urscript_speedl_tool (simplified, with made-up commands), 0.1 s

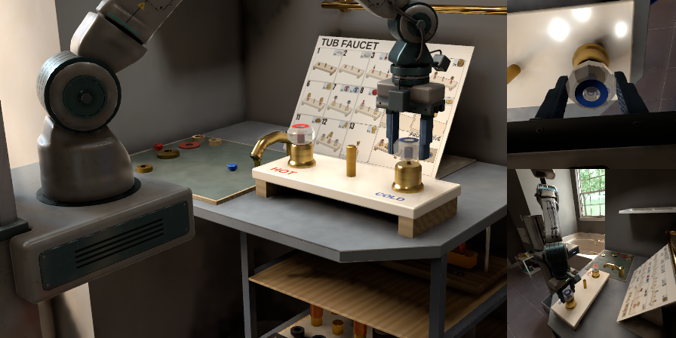R 261 362 1246, 0 100 0, 72 0 -70, 53. Base. Camera 496, -1 30 95, 100 4 0

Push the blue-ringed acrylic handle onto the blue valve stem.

speedl(in_tool([0.000, 0.003, 0.032, 0.00, 0.00, 0.00]), a=5)
rq_move(155)
set_base([0.000, 0.000, 0.00])
